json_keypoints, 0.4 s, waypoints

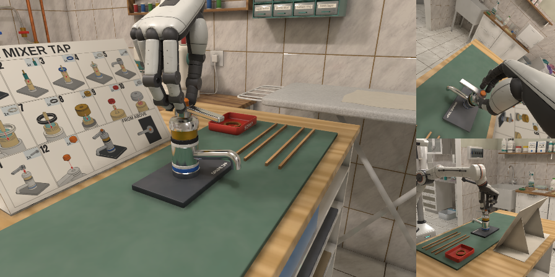R 603 357 173, -2 -1 -100, -26 96 0, 29, tips 22 41 177, 34 91 178, 9 91 178, -14 61 80, -31 59 72. Camera 181 697 296, 68 -65 -35, -69 -72 -2
{"arm": {"points": [605.7, 358.0, 292.5, 609.6, 333.6, 172.6, 596.8, 380.5, 172.5], "thumb": [21.9, 41.0, 176.6], "index": [34.1, 91.1, 178.1], "middle": [9.1, 90.7, 177.6], "ring": [-14.1, 60.8, 79.5], "little": [-31.0, 59.2, 72.2]}}

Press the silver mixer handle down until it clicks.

{"arm": {"points": [603.4, 357.1, 306.0, 608.8, 332.1, 186.0, 596.5, 381.6, 186.0], "thumb": [21.9, 39.2, 176.6], "index": [33.2, 92.3, 178.1], "middle": [9.2, 92.0, 177.7], "ring": [-14.1, 58.5, 85.0], "little": [-29.9, 54.7, 78.7]}}
